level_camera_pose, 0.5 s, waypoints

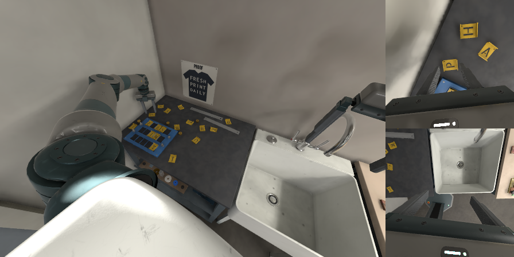R 391 294 181, 0 100 0, 78 0 -63, 128. L -333 669 778, 1 100 -1, 99 -1 14, 61. Base. Head 39 48. Camera 709, 0 75 66, 100 0 0
R598573295500600500578500437128 L417667445501600499599499514061 B500500500 E500500

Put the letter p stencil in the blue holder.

L417673445500600500599500510061
